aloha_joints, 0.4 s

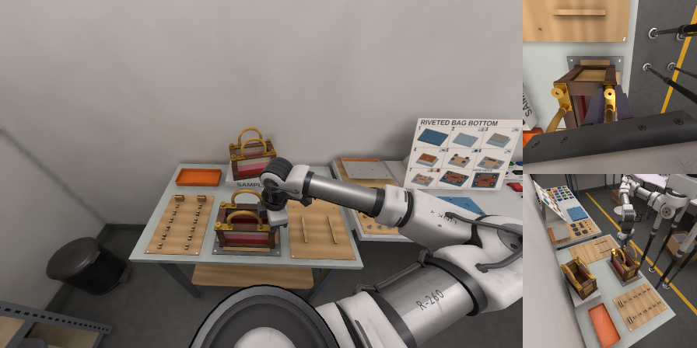R joints 74 98 -89 140 -84 85 142, 553 -21 146, 0 0 -100, -97 -24 -1, 18. Torso joints 675. Base. Camera 251 3 665, 72 3 -70, 4 -100 0
[1.295, 1.703, -1.552, 2.440, -1.473, 1.476, 2.471, 0.16, 0.675, 0.000, 0.000, 0.000]

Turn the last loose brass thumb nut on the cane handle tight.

[1.293, 1.703, -1.555, 2.442, -1.479, 1.478, 2.405, 0.30, 0.675, 0.000, 0.000, 0.000]
